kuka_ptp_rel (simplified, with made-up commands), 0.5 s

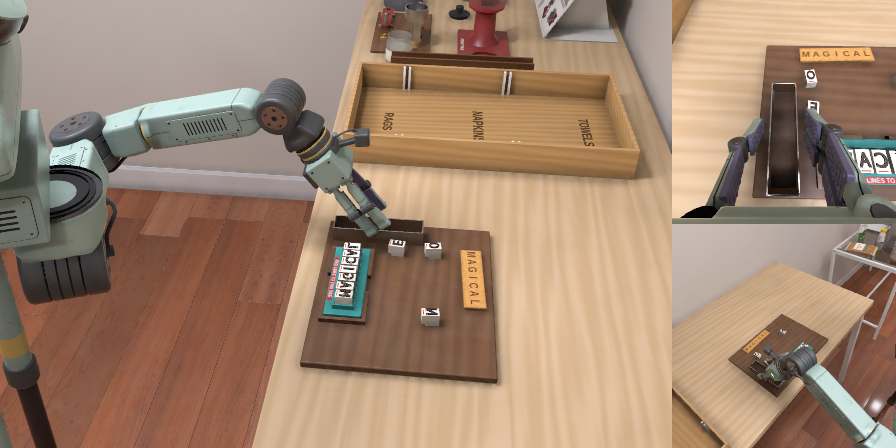R joints -90 84 74 122 94 68 -10, 716 152 63, 59 -23 -78, -37 -93 0, 51. Torso joints 619. Base. Camera 332 -954 852, 22 79 -57, 96 -27 0

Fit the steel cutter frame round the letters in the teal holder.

PTP_REL {A1 -0.38, A2 -1.07, A3 1.82, A4 0.31, A5 1.58, A6 -0.81, A7 0.27}
